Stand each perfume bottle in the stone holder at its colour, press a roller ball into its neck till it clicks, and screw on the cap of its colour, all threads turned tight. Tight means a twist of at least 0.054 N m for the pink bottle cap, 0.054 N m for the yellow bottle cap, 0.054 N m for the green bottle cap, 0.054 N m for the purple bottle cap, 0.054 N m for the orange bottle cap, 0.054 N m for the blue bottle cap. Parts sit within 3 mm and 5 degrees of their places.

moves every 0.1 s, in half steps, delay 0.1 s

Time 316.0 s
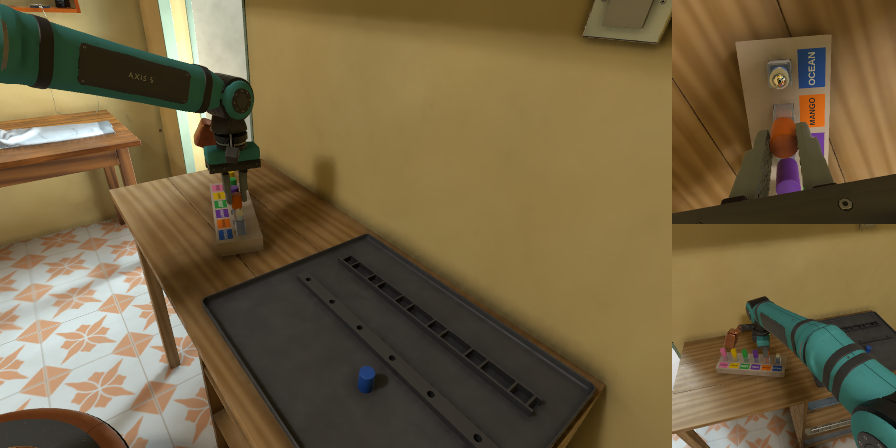C531 R445601445500600500407499464023

R499498498502646499500
R499498498500646497500
R499498498499646498500
R499498498499646498500
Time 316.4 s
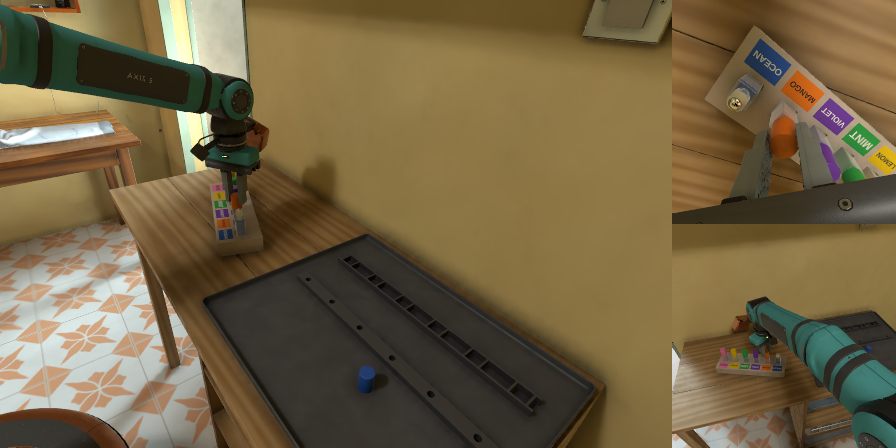C531 R445602445500600500410500543023

R499498498500646500500
R499498498500646500500
R499498498500646500500
R499498498499646498500
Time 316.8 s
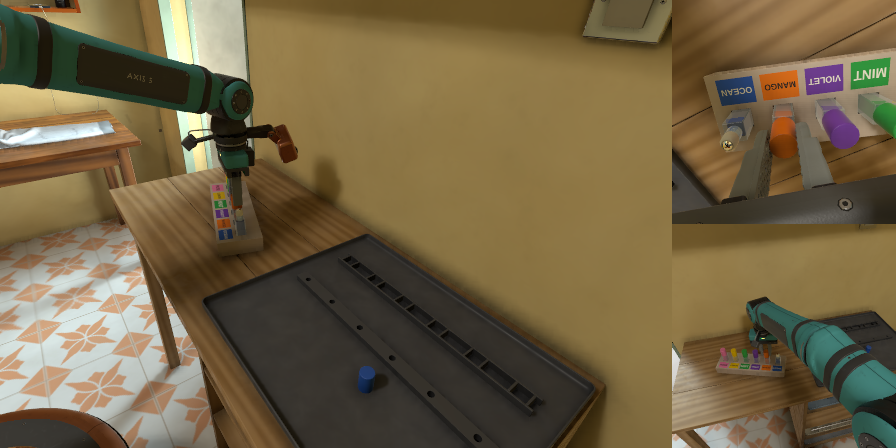C531 R445602445500600500470500595023

R499498498499646498500
R499498498500646500500
R499498498500646500500
R500498500500646500500
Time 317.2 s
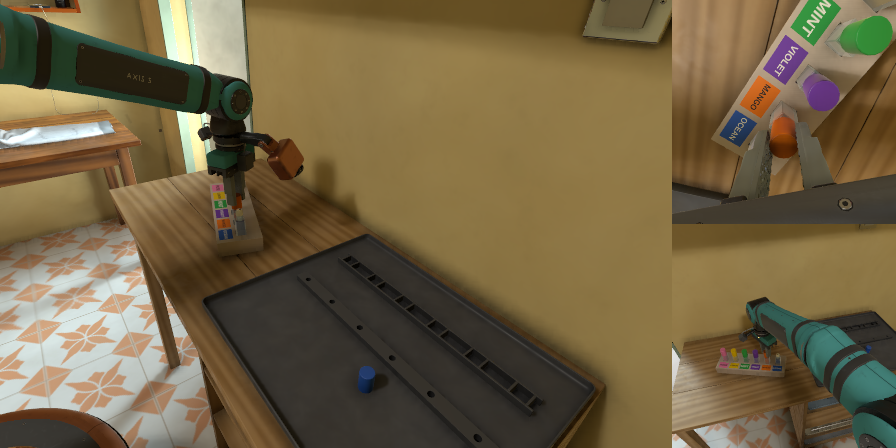C531 R445602445500600500549500587023

R500498500500646500500
R500498500500646500500
R499498498500642500500
R499498498500634500500
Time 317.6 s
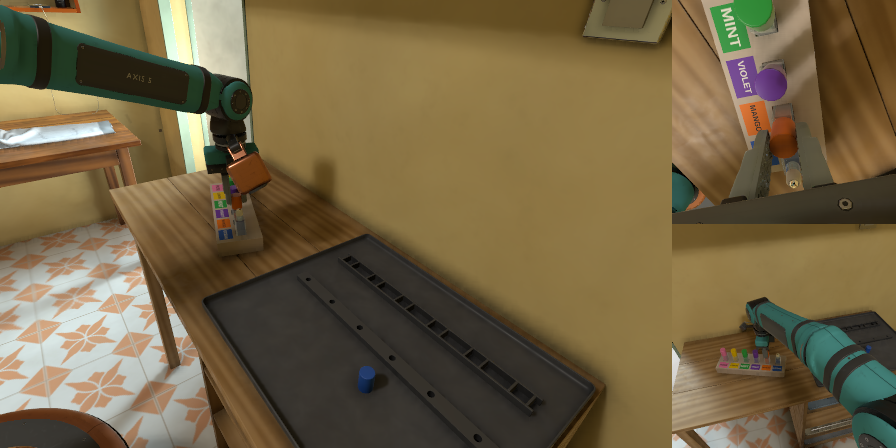C531 R445602445501600500597499525023

R499498498501610502500
R499498498501582502510
R502498499501552502507
hold
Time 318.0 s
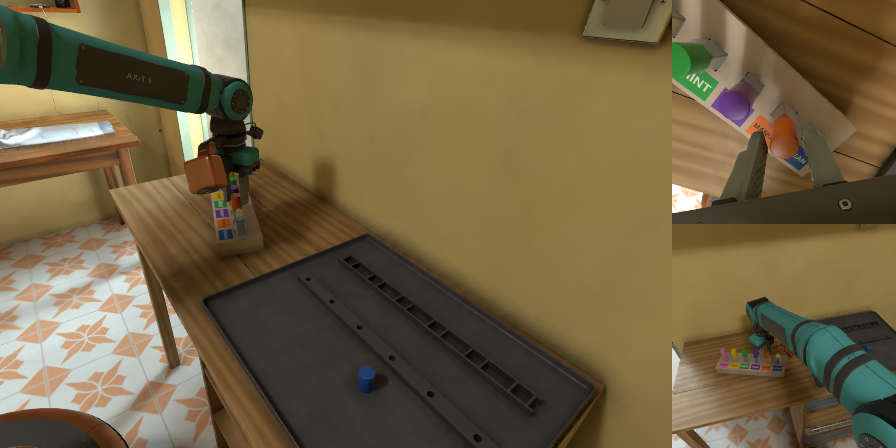C531 R445602445500600500594500466033

hold
R499498498
hold
R499498498500500500500
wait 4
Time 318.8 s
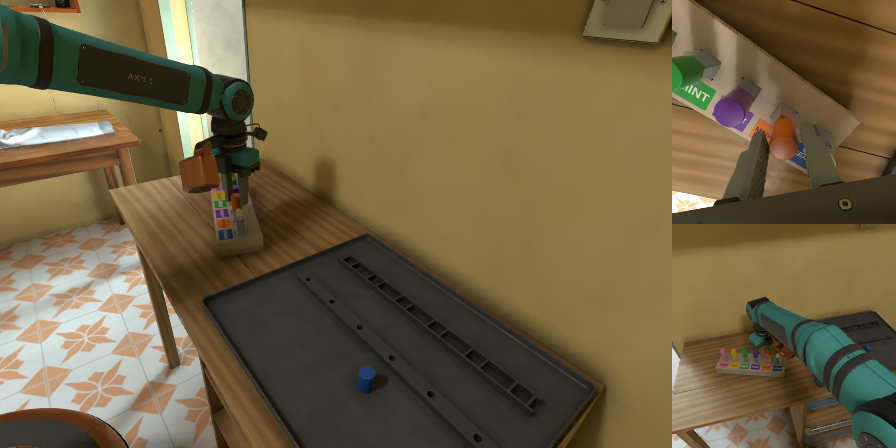C531 R445602446500600500591500459030

R499498498500456500500
R499498498500410500500
R499498498500372500500
R499496498500358500500
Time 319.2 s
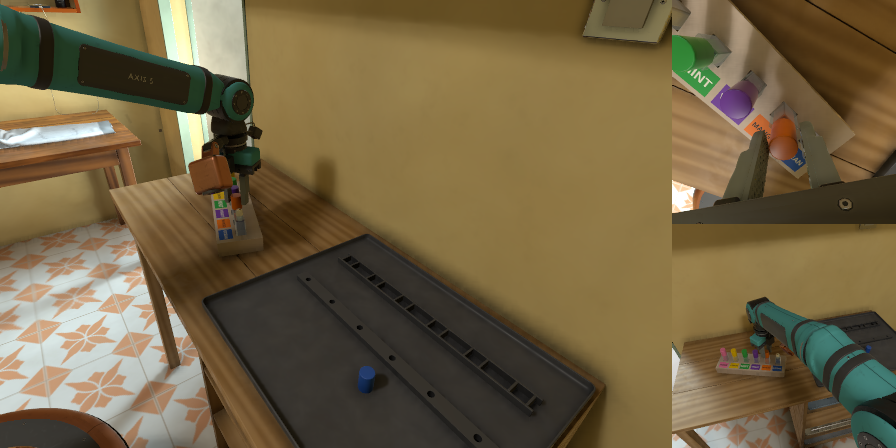C531 R445602446500600500599500485030

R499496498500354500500
R499496498502354499500
R497498497502354499500
R497498497502354499500
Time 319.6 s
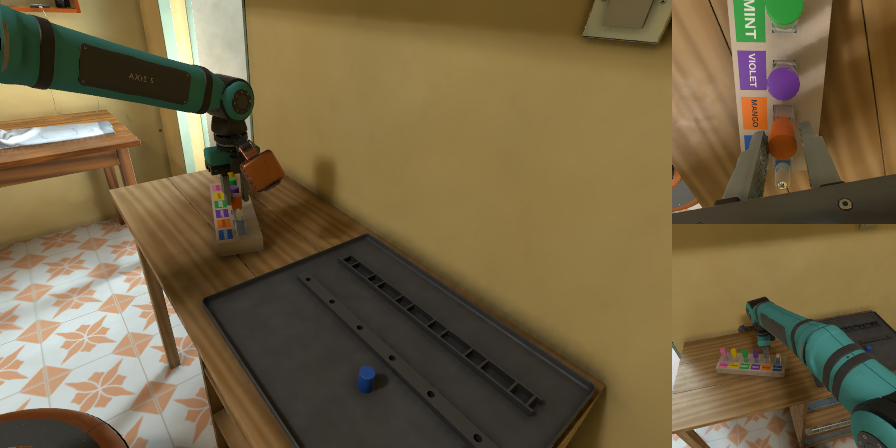C531 R445602446500600500579500561030

R499498498500354500500
R499498498500354500500
R499498498500354500500
R500498497502354499500
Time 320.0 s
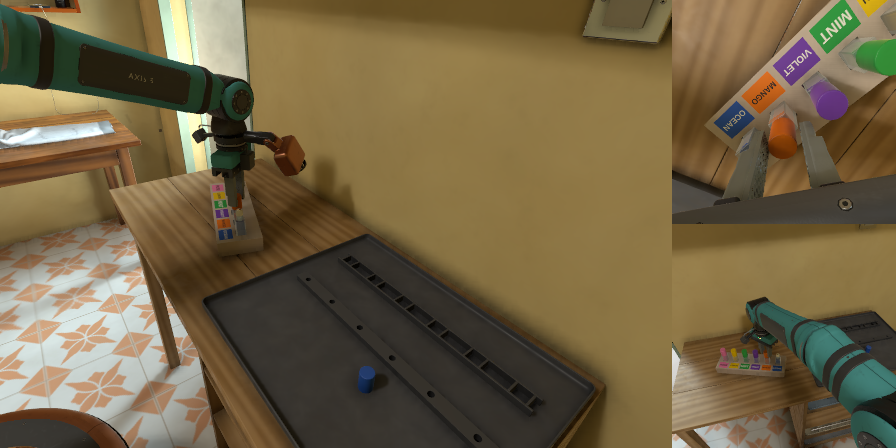C531 R445602446500600499510501599030

R500496497502354499500
R500498497500354500500
R499498498500354500500
R499498498501354502500
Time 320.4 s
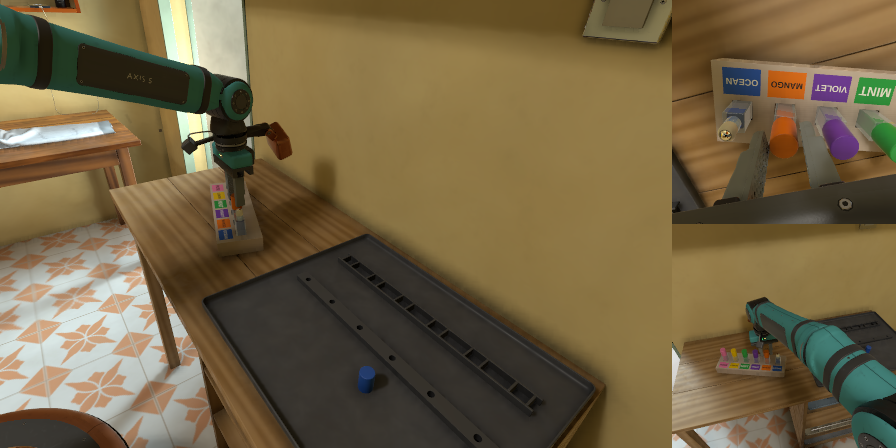C531 R445602445500600499434501575030

R499498498501354502500
R499496498501354502500
R499498498500354500500
R499498498500354500500
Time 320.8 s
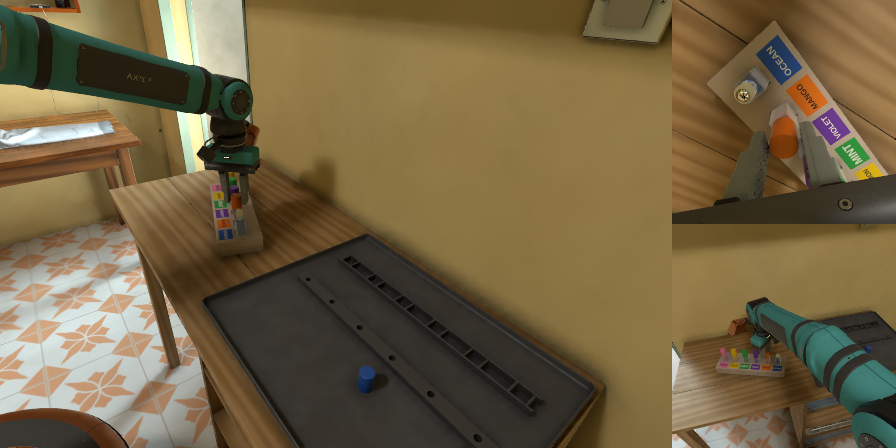C531 R445602445500600500400500504030

R499498498500354500500
R502498499500354500500
R502496499498354501500
R502498499498354501500
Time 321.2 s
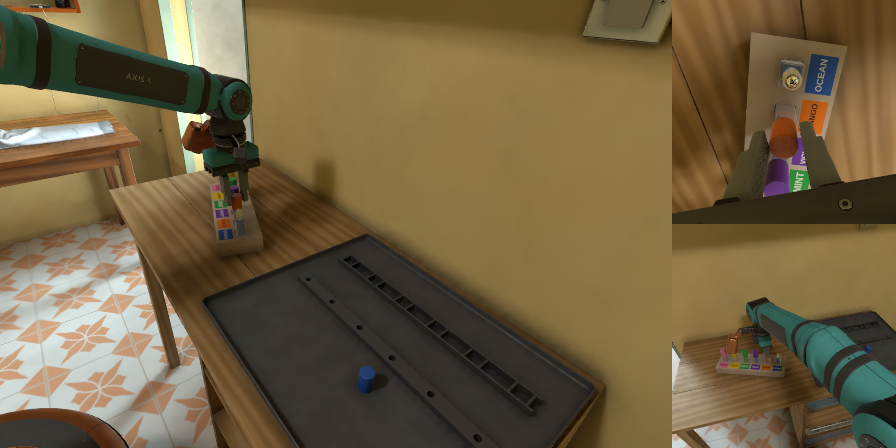C531 R445602445501600500429501430030

R499498498498354501500
R499498498500354500500
R499496498500360500500
R499496498500368500500
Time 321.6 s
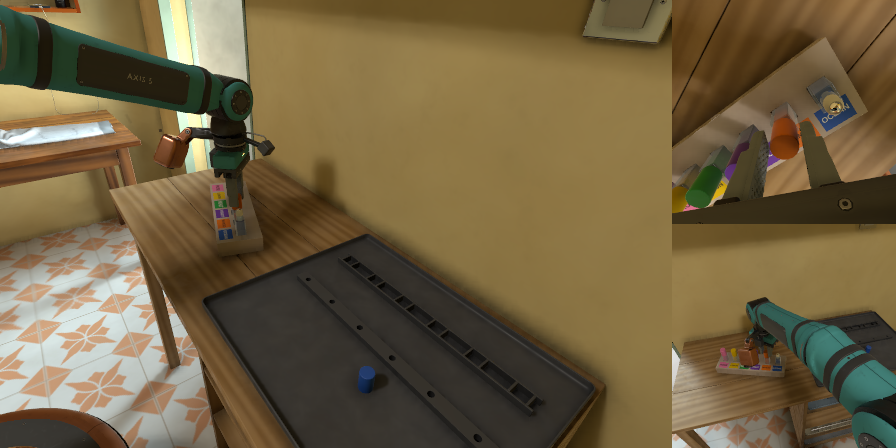C531 R445602445500600500502500400030

R499498498498390501500
R499498498500416500490
R499498498500448500500
R499498498500472500500
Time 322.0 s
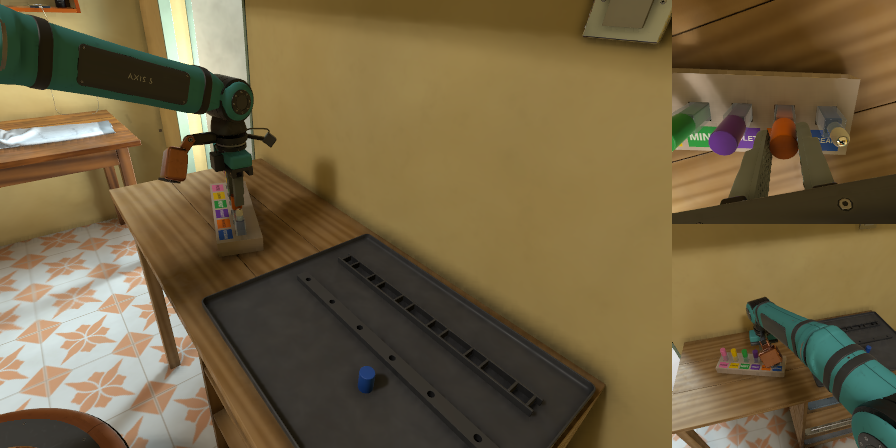C531 R445602446500600500558500418023

R499498498499490498494
hold
hold
R500498497500500500500
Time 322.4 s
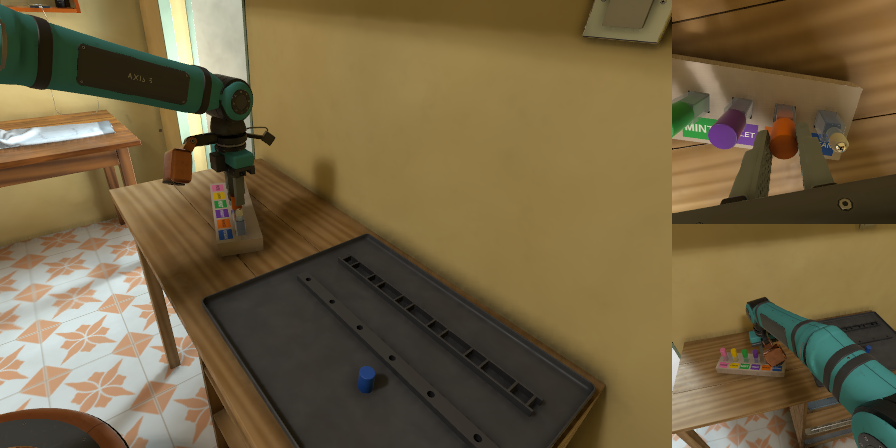C531 R445602446500600500564500423023

hold
hold
R499498498500546500500
R499498498500590500500
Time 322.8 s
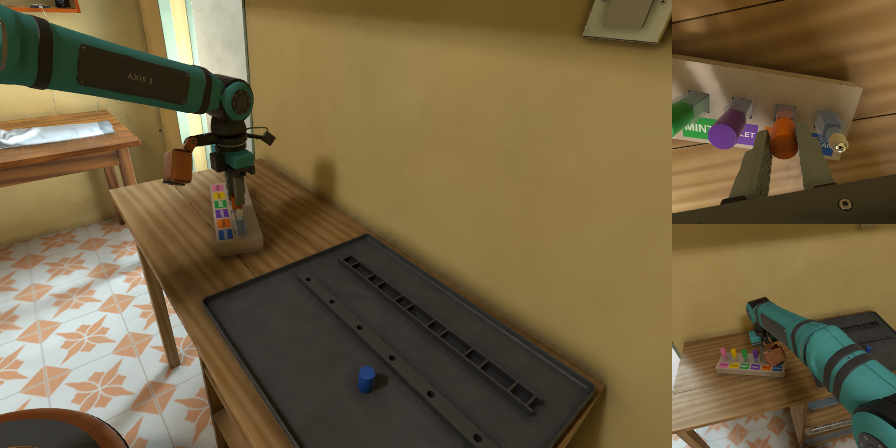C531 R445602445500600500564500423023

R499498498500628500500
R499498498500640500500
R499498498500644500500
R499498498500646500500
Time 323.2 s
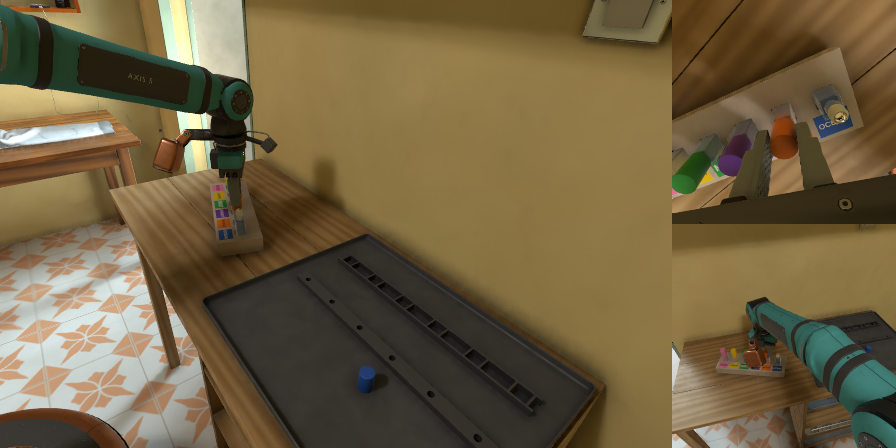C531 R445602446500600500502500400023

R499498498502646499500
R499498498502646499500
R499498498502646499500
R499498498502646499500
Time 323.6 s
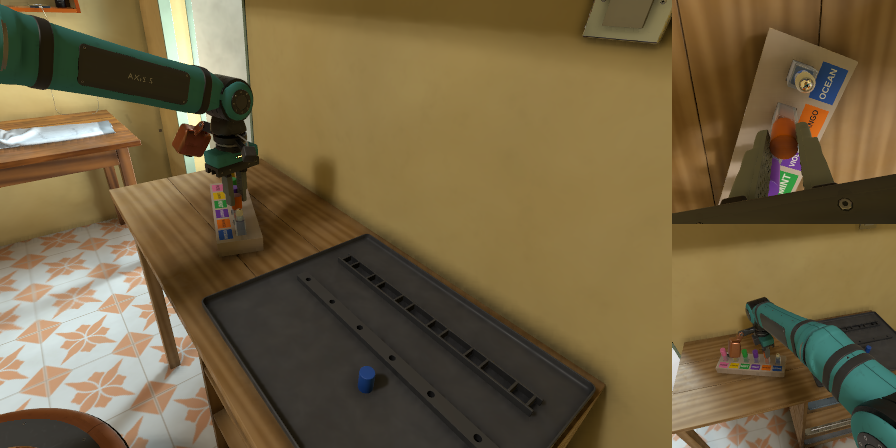C531 R445602445500600499429500430023

R499498498502646499500
R499500498502646499500
R499500498502646499500
R499500498502646499500
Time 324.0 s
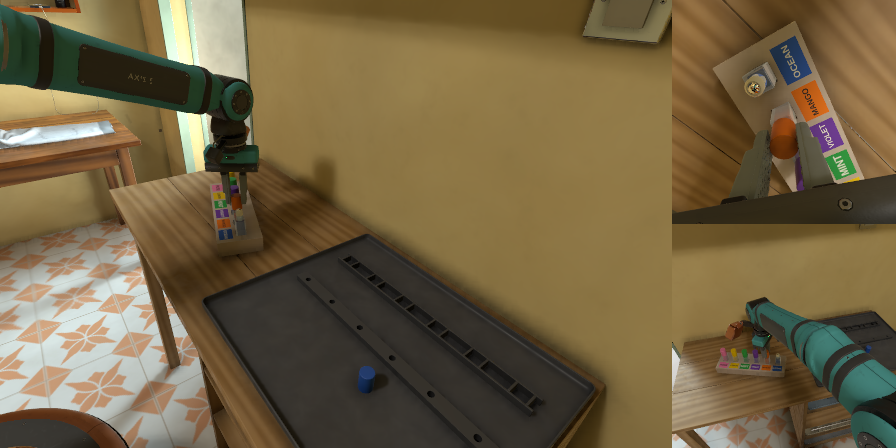C531 R445602445500600499400500504023

R499498498502646499500
R500498500502646499500
R500498500502646499500
R500500500502646499500
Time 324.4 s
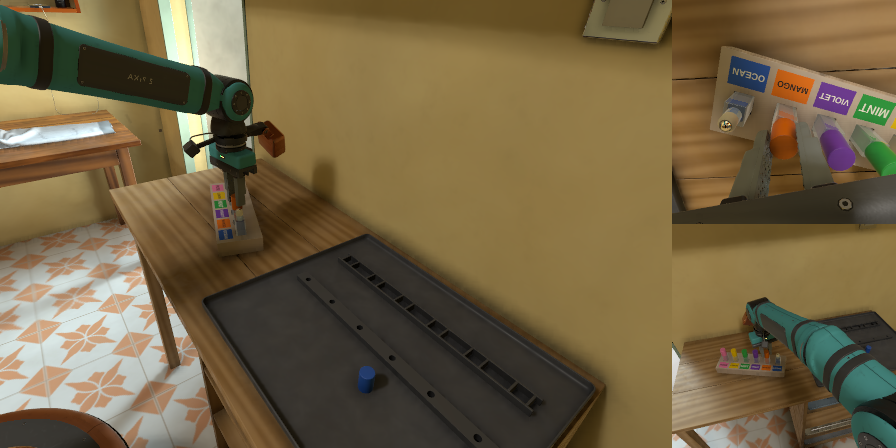C531 R445602445500600500434500575023

R500500500502646499500
R499500498500646500500
R500500500500646500500
R500500500500646500500
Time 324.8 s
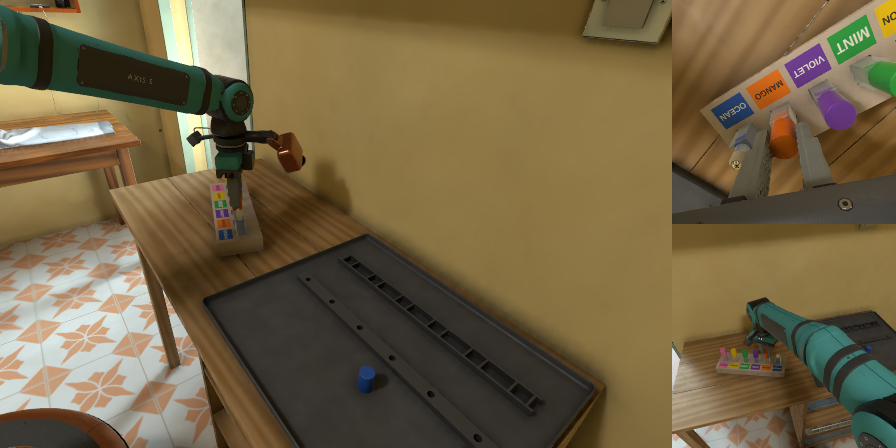C531 R445602445500600500510500600023

R500500500499646498500
R500500500499646498500
R499500498500648500500
R499500498502646499500
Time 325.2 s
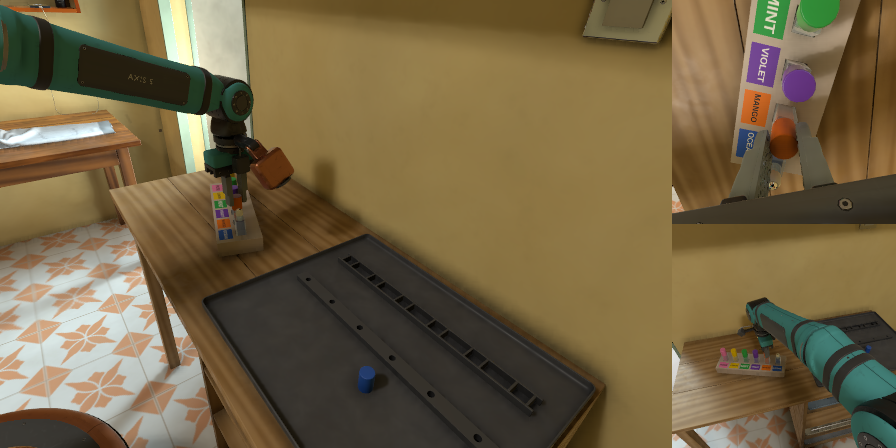C531 R445602445500600500579500561023

R500500497502642499500
R500500500500632500500
R500500500500610500500
R500500500500582500510
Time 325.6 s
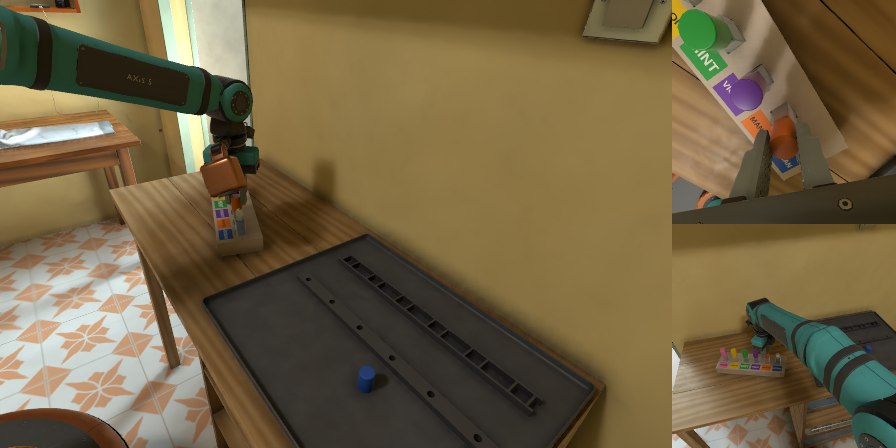C531 R445602445500600500599500488023

R500500497500552500507
hold
hold
hold
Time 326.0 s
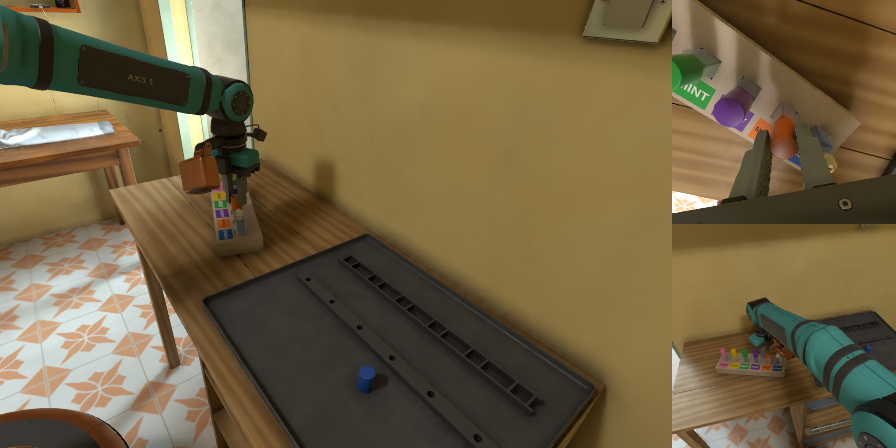C531 R445603445500600500591500459030

hold
R499496498
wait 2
R500496500500456500500
R500498500500412500500
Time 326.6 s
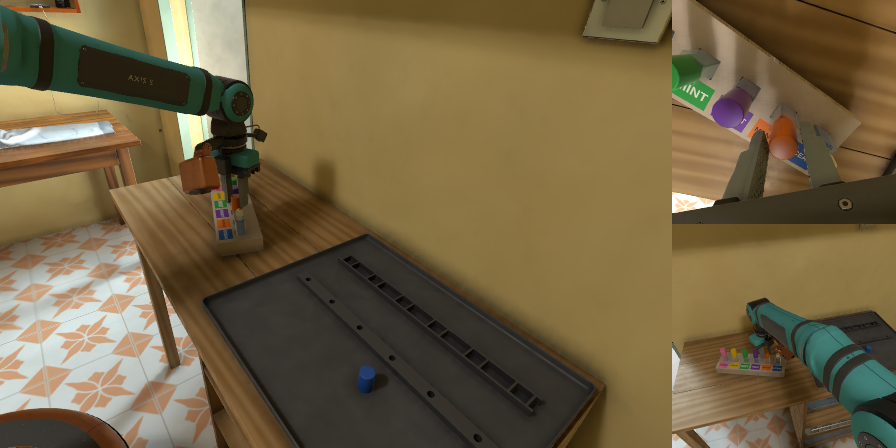C531 R445603445500600500591500459030

R499498498500374500500
R499498498500362500500
R499498498500358500500
R499496498500356500500
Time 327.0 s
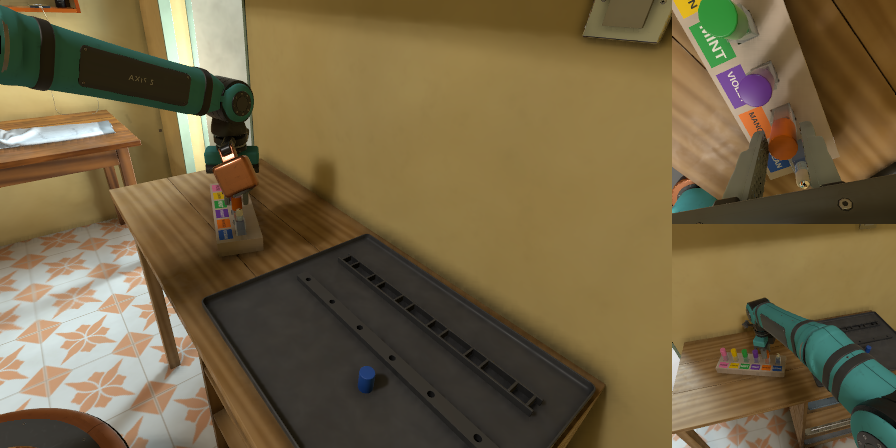C531 R445603445500600500597500523030

R499498498502356499500
R499496498502354499500
R499498498502356499500
R499498498500356500500
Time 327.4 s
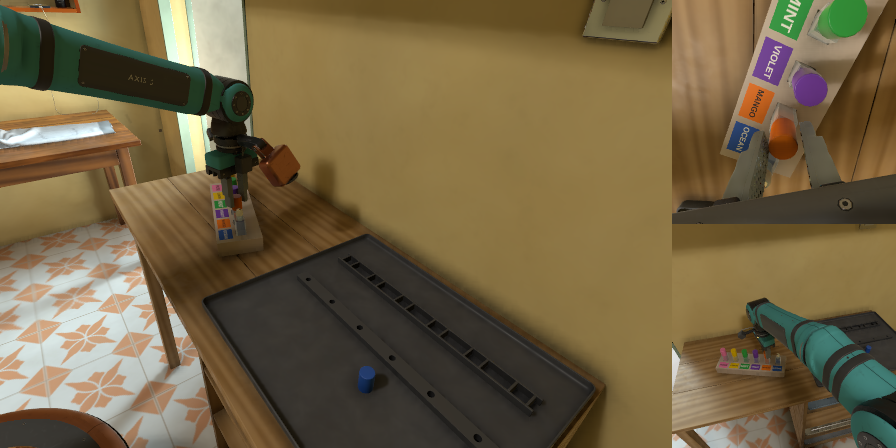C531 R445603446500600500550500586030

R499498498500356500500
R499498498500356500500
R500496497500356500500
R500496497501356502500
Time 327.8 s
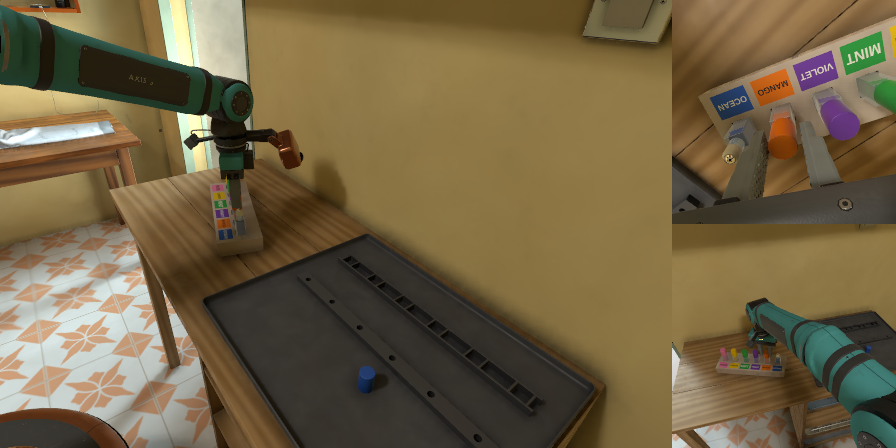C531 R445603446500600499473501596030

R500498497501356502500
R499498498501360502500
R499498498500370500500
R499498498500392500500
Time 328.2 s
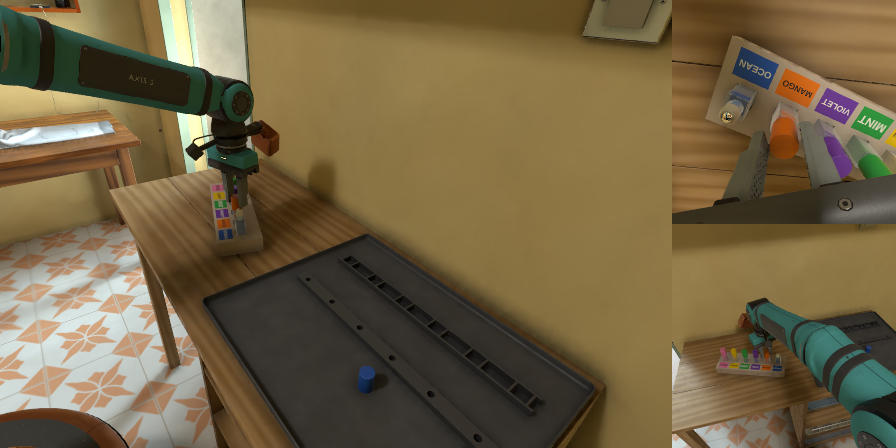C531 R445603445500600500412500548030

R499498498500418500490
R499498498501448502500
hold
R499498498501490502495
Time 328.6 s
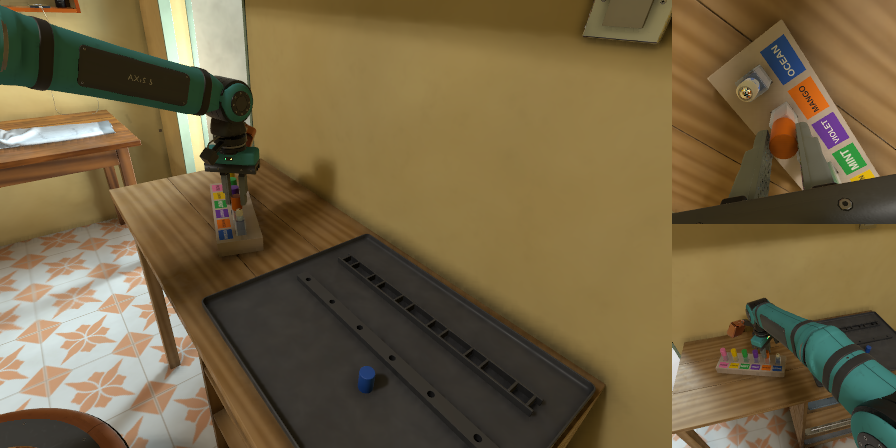C531 R445603445500600500400500505023

hold
hold
hold
R499498498500544500500
R499498498500590500500
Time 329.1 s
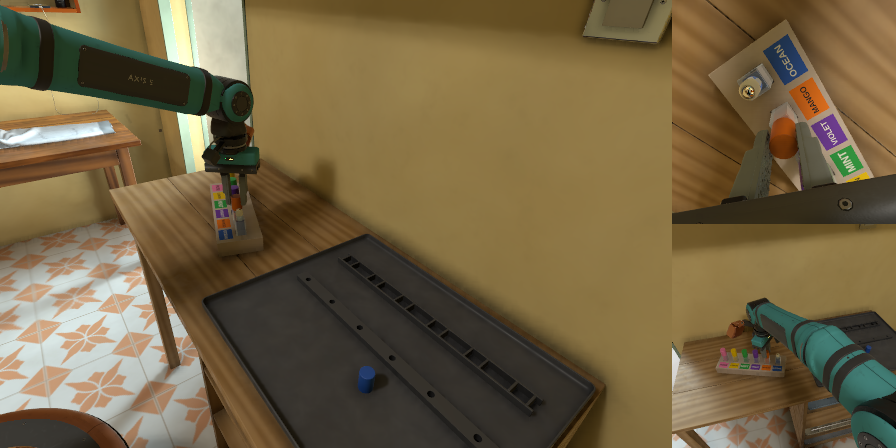C531 R445603445500600500400500503023

R499498498500626500500
R500498497500638500500
R499498498502642499500
R499498498502644499500
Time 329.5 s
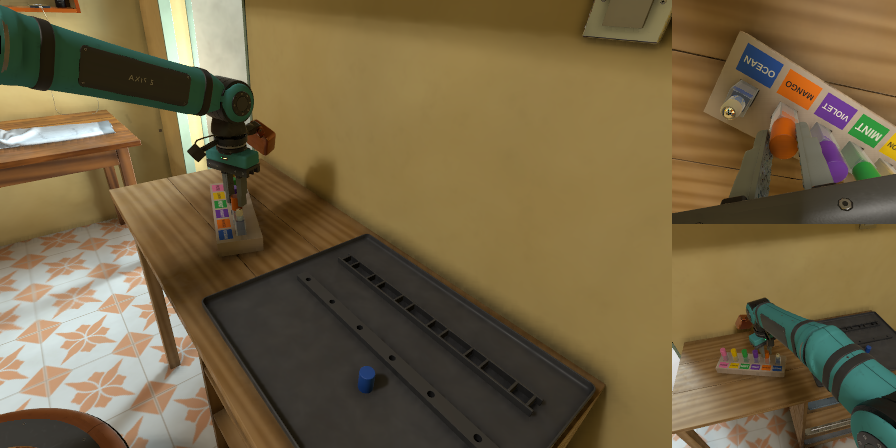C531 R445603445500600500417500556023

R499498498499644498500
R500498500499644498500
R500498500500644500500
R500498500500644500500
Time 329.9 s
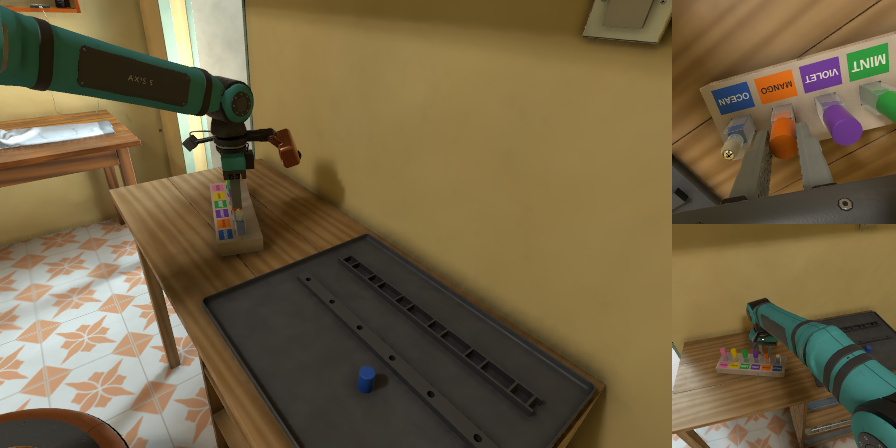C531 R445603445500600500482500598023

R499498498502644499500
R499498498500644500500
R499498498499646498500
R500498500500646500500
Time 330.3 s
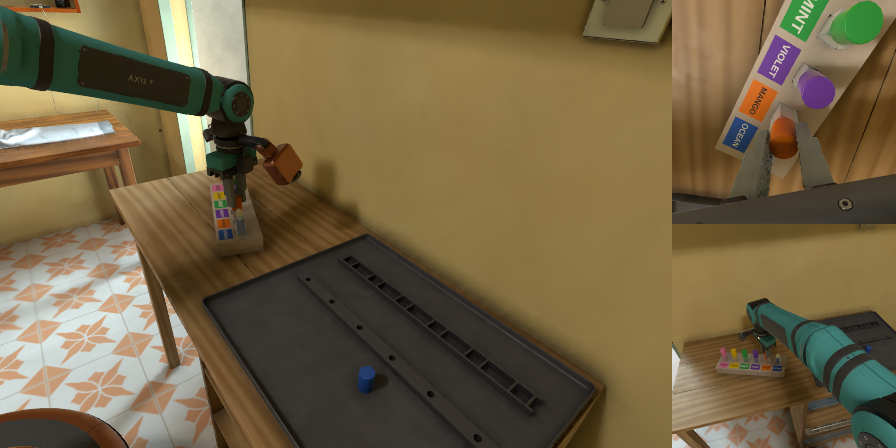C531 R445603445500600500559500581023

R500498500500646500500
R500498500500640500500
R499498498500632500500
R499498498500610500500
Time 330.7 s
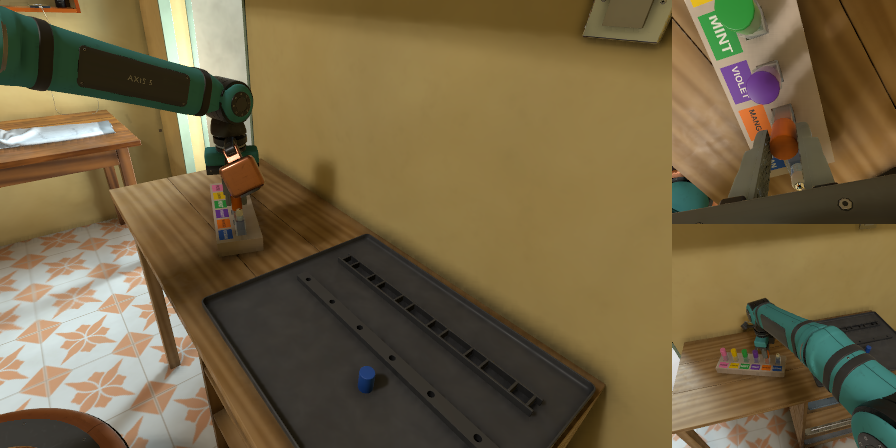C531 R445603445500600500599500515024

R499498498500582500510
R499498498500552500500
R500498497500528500500
hold
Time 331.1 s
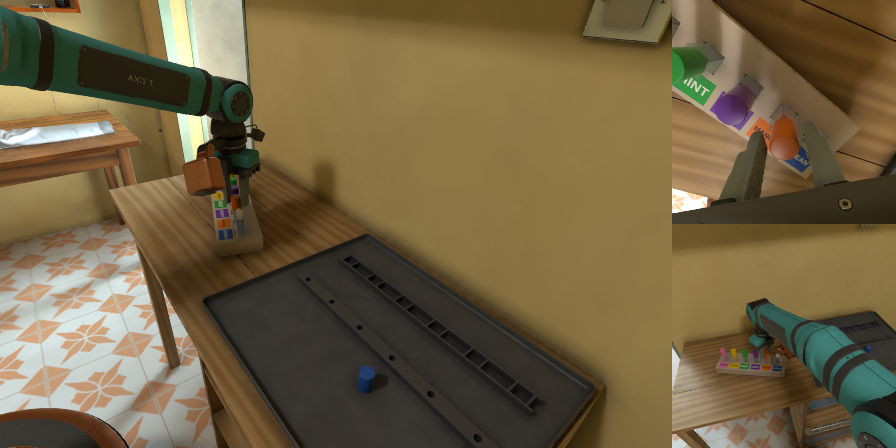C531 R445603446500600500593500463034

hold
hold
R499494498
R499474498
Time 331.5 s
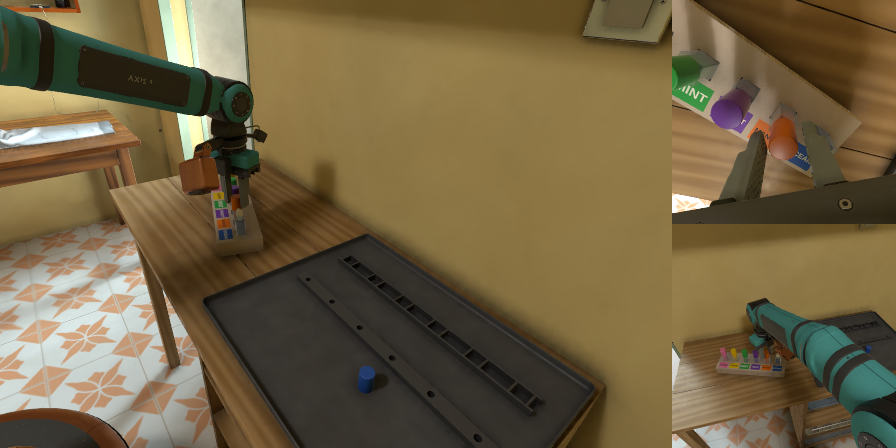C531 R445603445500600500591500458034

R500450497500498500504
R509426485500486500500
R518418468500470500500
R539434437500448500500
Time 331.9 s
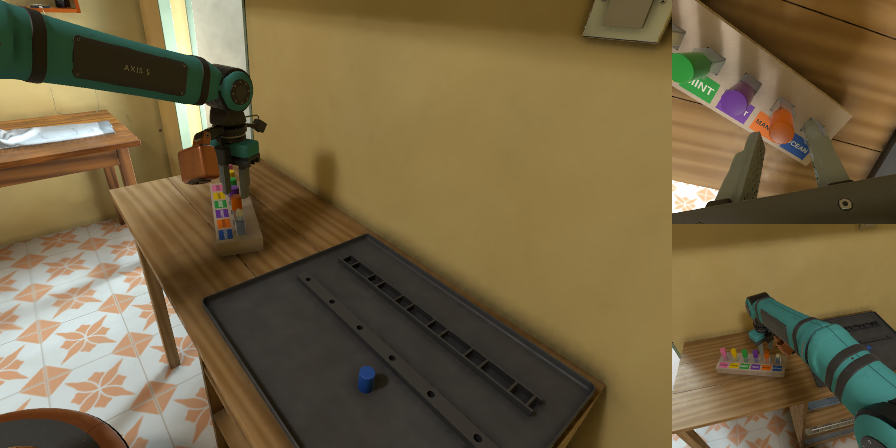C531 R445595445500600500592500462038

R557460408500432500500
R569482388500420500500
R575494380500416500500
R575498377500416500500
